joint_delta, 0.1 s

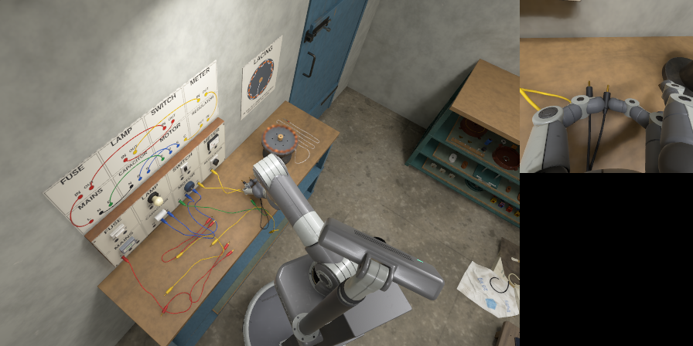R joints -18 66 -19 115 5 -62 120, 690 25 844, 77 11 -62, 24 -96 12, 5, tips 0 -15 158, 30 99 175, 0 13 161, -30 105 172. Torso joints 886. Base. Camera -119 443 2381, 47 -26 -85, -38 -92 7

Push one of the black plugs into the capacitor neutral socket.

R500496500504499500500495t500508496i500499501m500486492r500494503 B500500500
